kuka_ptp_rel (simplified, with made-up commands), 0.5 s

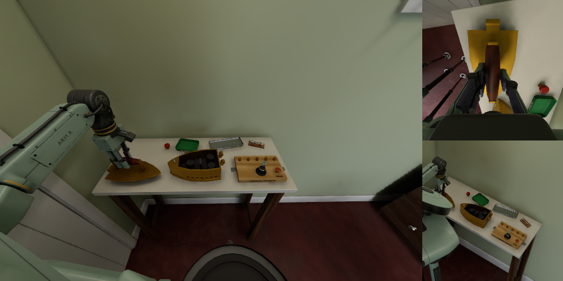R joints -113 102 81 93 -103 -99 -87, 451 479 95, 0 0 -100, 97 26 0, 28. Torso joints 601. Base. Camera 235 31 519, 70 28 -66, 37 -93 0

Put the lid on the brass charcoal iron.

PTP_REL {A1 2.59, A2 2.75, A3 -5.55, A4 2.20, A5 -4.00, A6 -4.31, A7 28.68}
GRIP(14.6)
